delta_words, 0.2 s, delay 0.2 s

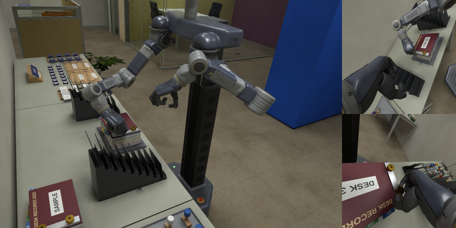R -215 701 1006, 0 100 0, 94 0 -34, 12, tips 17 28 107, 18 65 109, 6 43 74, -10 40 66, -22 39 59. L 2 479 889, 0 100 0, 99 0 -12, 23, tips 17 -20 106, 17 -73 108, 6 -43 74, -10 -40 66, -21 -39 60. Base. Camera 795, 3 49 87, 100 -6 0

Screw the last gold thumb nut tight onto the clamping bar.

R right 0 cw 17 close 4t500502498i501494497m500500498r500500498l501500499 L away 1 tipaway 0 open 1t499500500i500500500m500500499r500500500l500500500
